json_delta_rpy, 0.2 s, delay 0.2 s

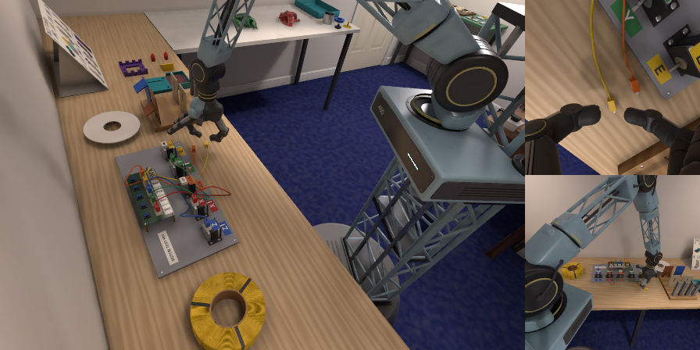R 670 -269 53, 5 -1 -100, 97 -25 5, 30, tips 0 -28 158, 30 125 156, 0 26 160, -30 124 157. Base. Camera 601 589 762, -14 -68 -72, -99 7 12

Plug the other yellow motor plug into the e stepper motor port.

{"arm": {"position": {"x": 0.0, "y": -2.3, "z": -9.2}, "rotation": {"roll": -0.3, "pitch": -0.4, "yaw": 0.0}}}
